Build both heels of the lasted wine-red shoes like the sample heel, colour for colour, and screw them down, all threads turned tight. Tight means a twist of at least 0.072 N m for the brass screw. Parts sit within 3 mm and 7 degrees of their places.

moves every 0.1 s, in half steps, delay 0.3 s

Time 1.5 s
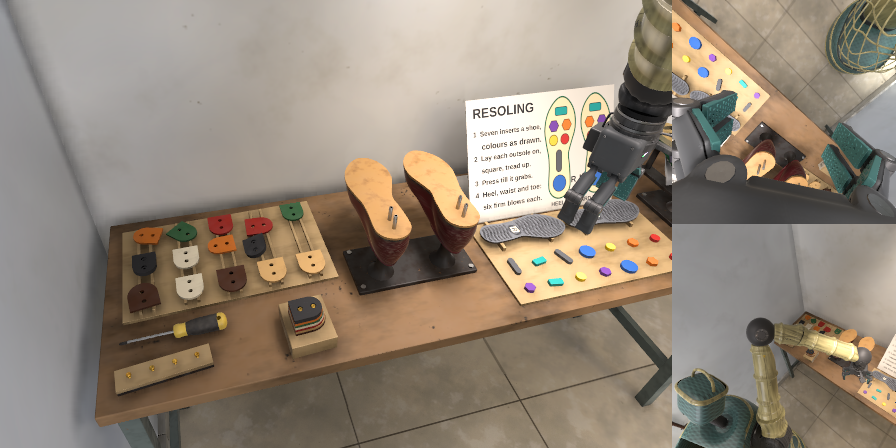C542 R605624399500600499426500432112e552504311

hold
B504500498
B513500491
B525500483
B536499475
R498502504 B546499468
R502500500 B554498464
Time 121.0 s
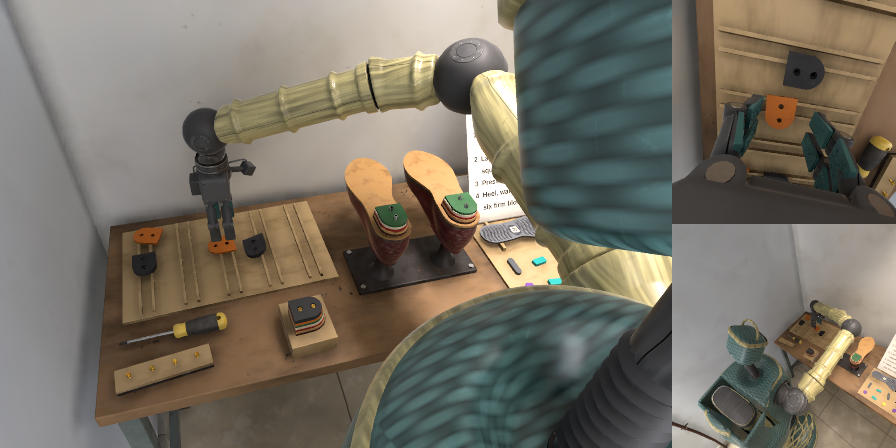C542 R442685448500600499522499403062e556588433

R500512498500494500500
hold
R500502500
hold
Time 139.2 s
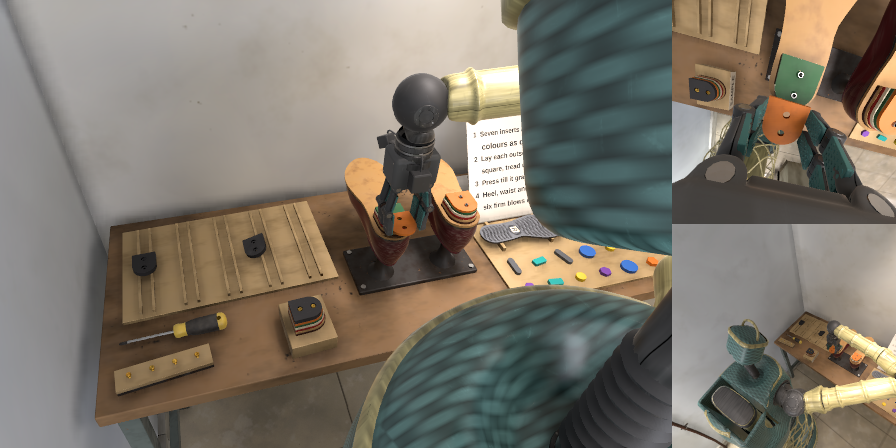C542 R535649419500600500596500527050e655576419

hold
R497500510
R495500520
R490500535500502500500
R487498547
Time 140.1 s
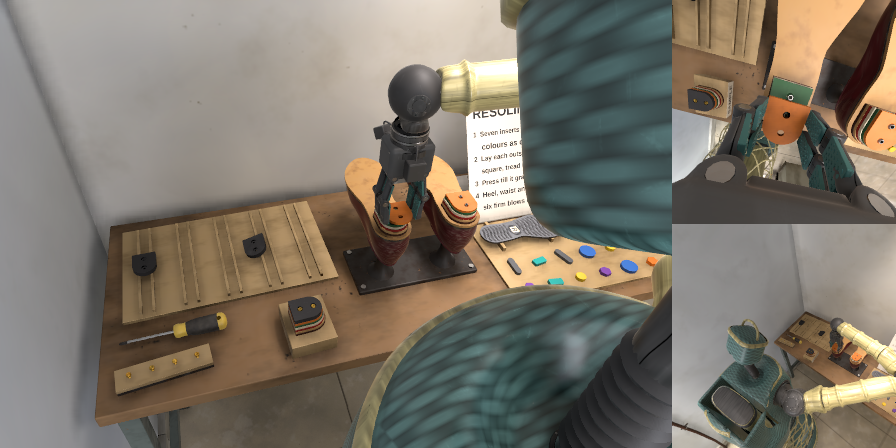C542 R533649427500600499596501527050e654576419

R498514500
R500510500
R500504500
hold
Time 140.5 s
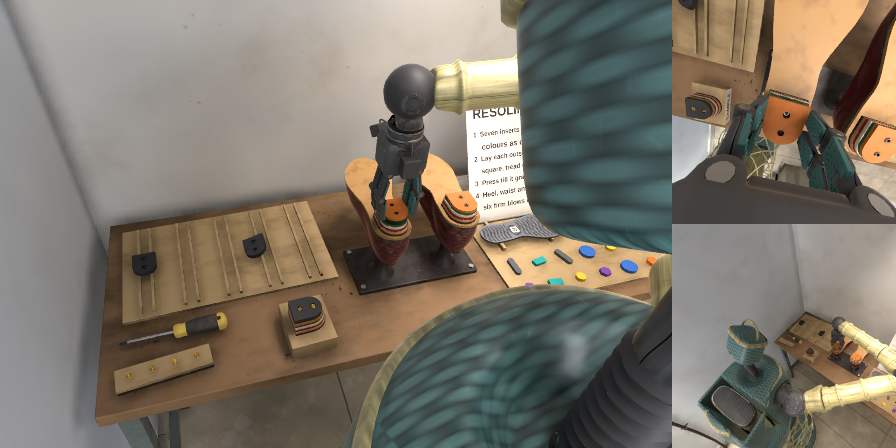C542 R532651431500600500596500527050e652578421

hold
R498504498
R498508498500500500510
hold
hold
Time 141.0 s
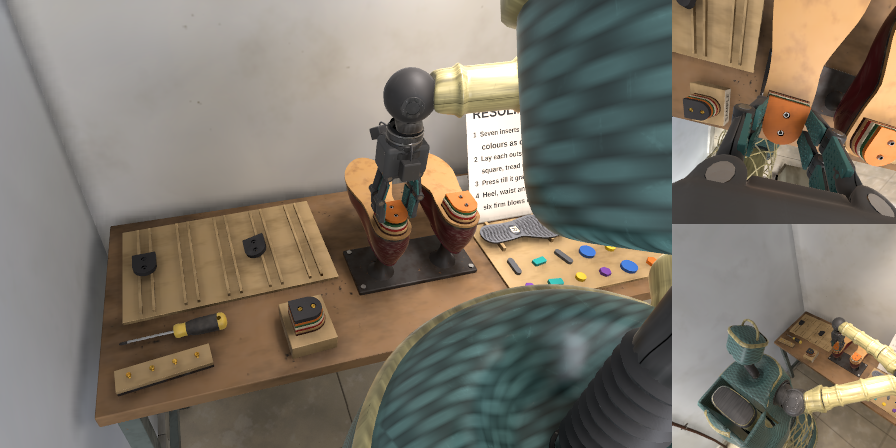C542 R532652431500600500596500527050e652578421

hold
R500496500
R498490500
R496480500
R486468503500500498497
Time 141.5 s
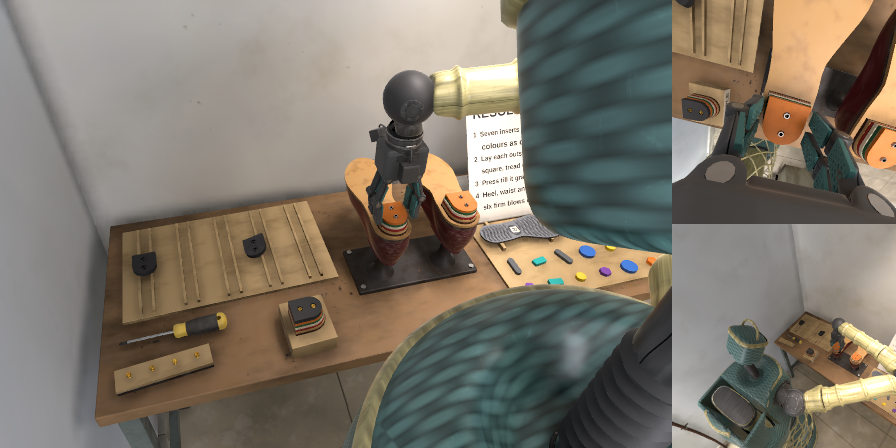C542 R532653431500600500596501527061e652578421

R470464506500500496500
R445476510502500494500e438478524
R425490519502500494500e414482532
R408502522502500494500e395480535
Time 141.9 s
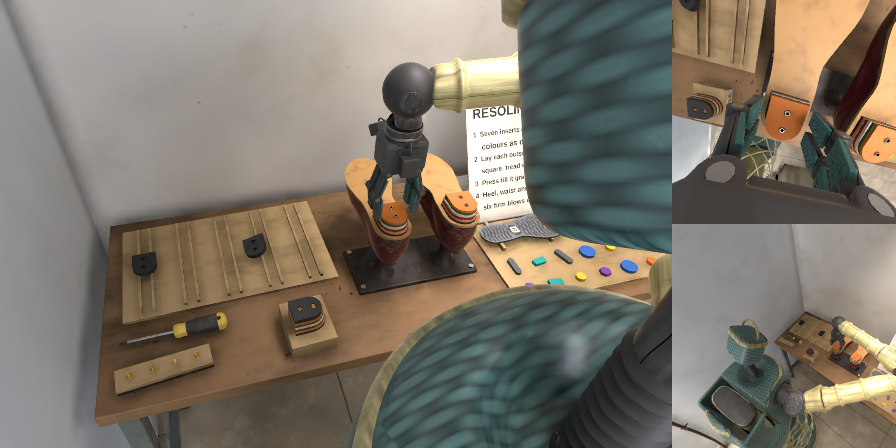C542 R531649431500600500596500527058e651576421

R400504523505500492500e385480534
R398512521505500492500e384486530
R398524521505498492500e382496526
R404536524505498492500e384506522
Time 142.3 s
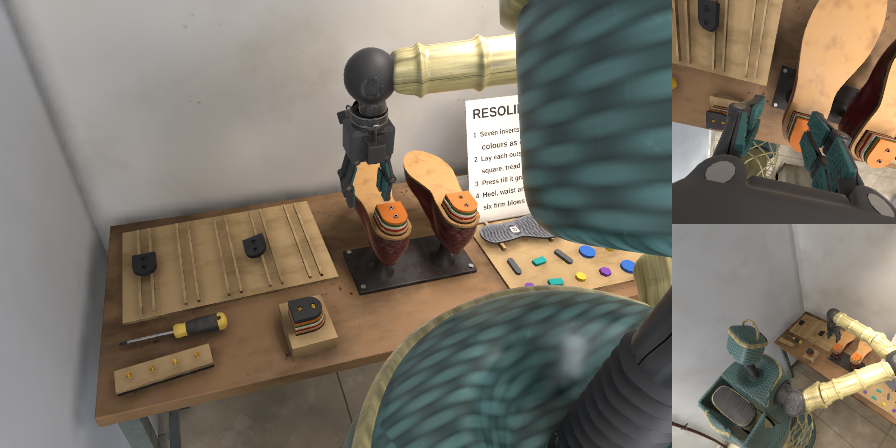C542 R516646435504600501596496527058e633571427

R408548522504500494500e388514518
R414558520504500494500e395522515
R421566519504500494500e399530511
R423570519504500494500e401536507
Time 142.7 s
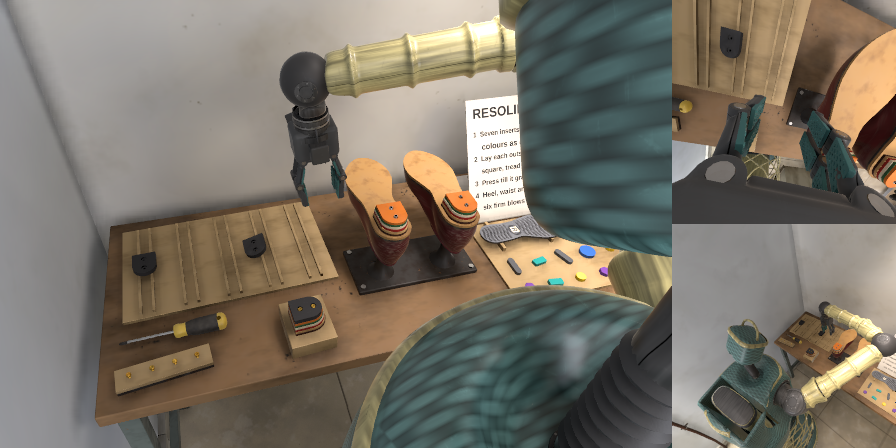C542 R494651439511599503595488528058e606570433

R425572519504498494500e402538503
R425572519504498494500e402542499
R427570517504500494500e404544495
R439568514504500494500e418542492
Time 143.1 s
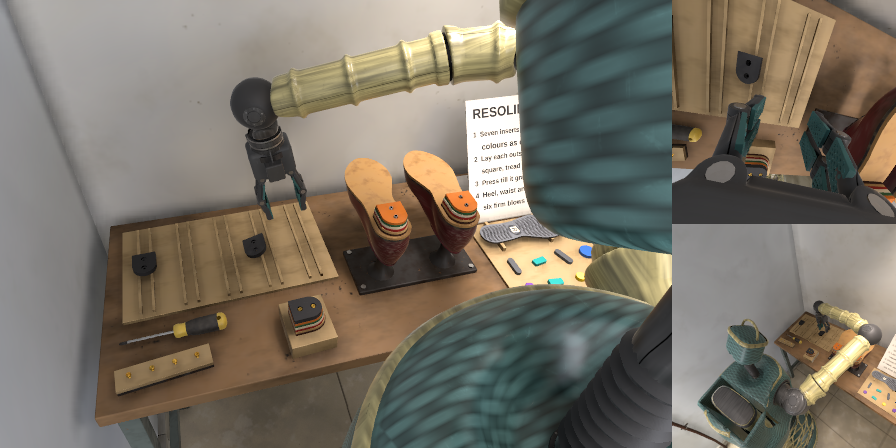C542 R476665444516599505595483527058e583576436

R455566511504498494500e434538492
R473558508e456534495
R488546505504500498500e476528498
R498534502
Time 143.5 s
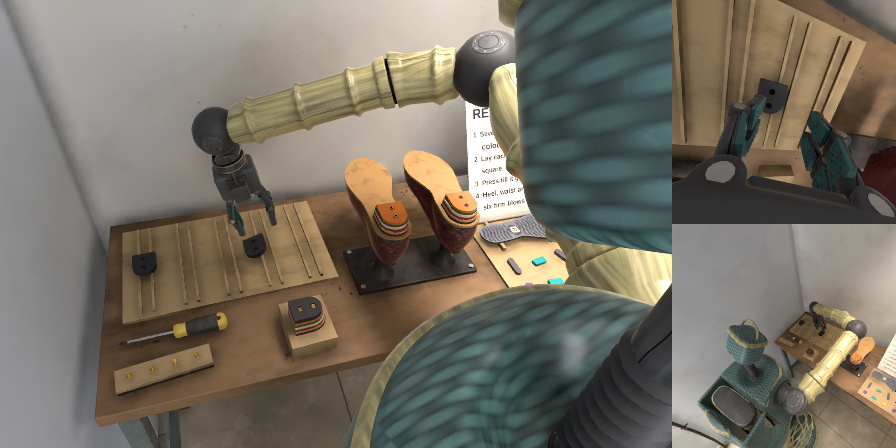C542 R460681447522597507593477527058e562586435

R500520500
hold
R500502498
hold
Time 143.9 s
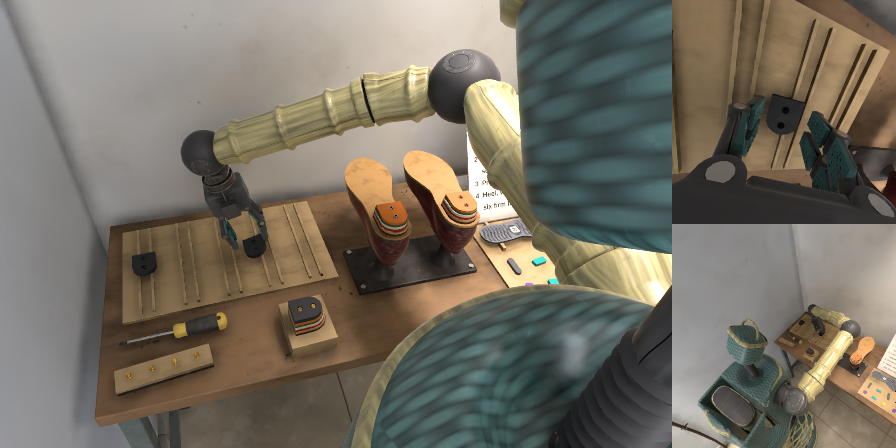C542 R456691448524597509593474527058e555592434

hold
R500500500500500498500
hold
R502502500
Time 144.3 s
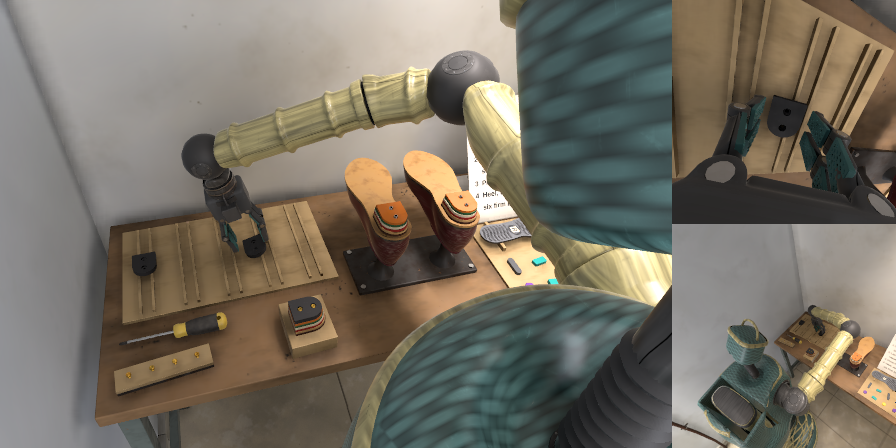C542 R456692448524597509593474527058e554592434

R506506498498498498500
R508514497
R508520497500498498500
R508522499500498498500
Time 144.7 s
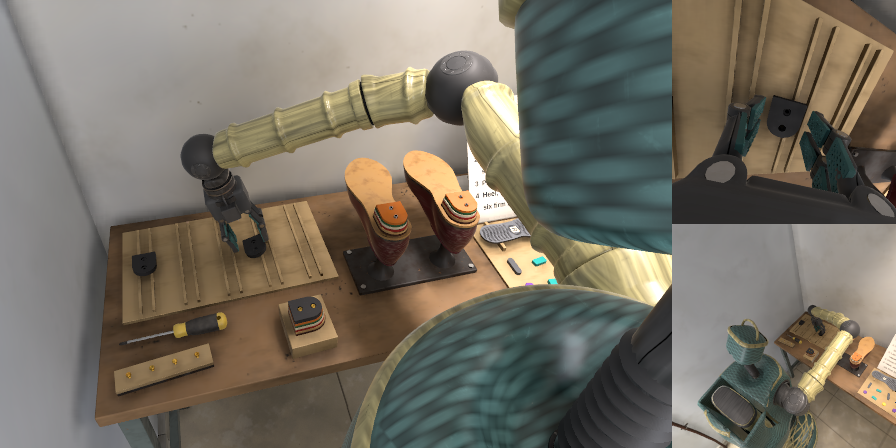C542 R456693448525596509592474527058e554592434

R504518500
R502510502
hold
hold
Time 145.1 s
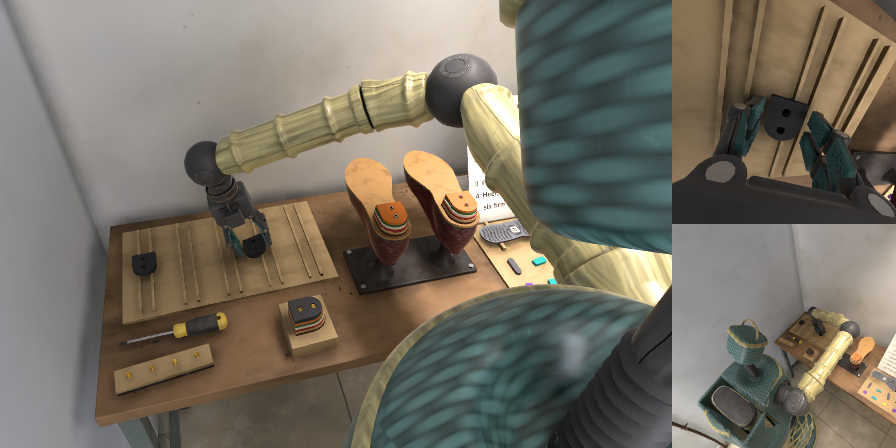C542 R458696448526596509592472529058e554594434

R500500498500500500487
hold
hold
R500498500
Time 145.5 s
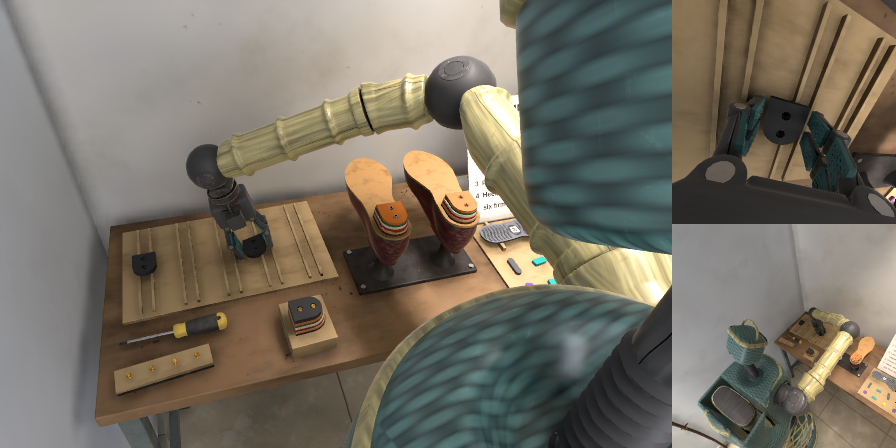C542 R458698448526596509592472529058e554594434

R500496500500500500496
R500490500e504498500
R500478500e508492501
R506458498e516478501
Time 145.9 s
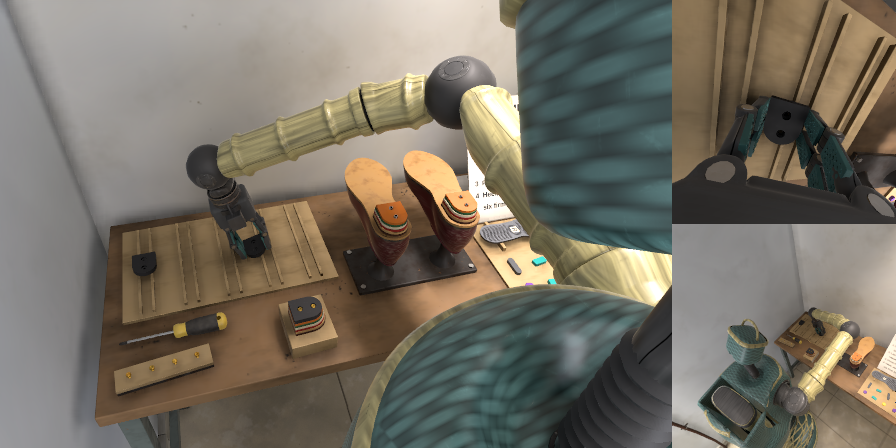C542 R458698448526596509592472529047e554594434

R516440497e528464502
R535430492498500502500e550456505
R551422489498502506500e572448507
R563420488498502506500e586448506
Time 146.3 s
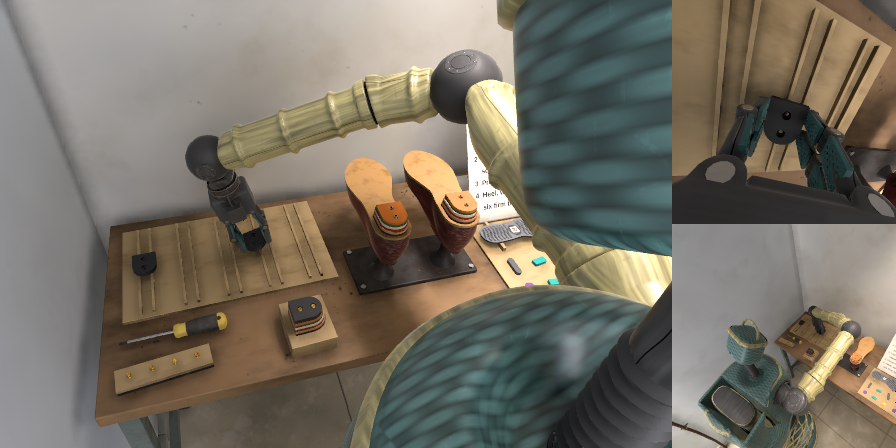C542 R459691448526596509592472529047e556592434

R567420487496500504500e588456504
R567422487496500504500e588458500
R569424489496502504500e590458496
R575428487496502506500e595462492
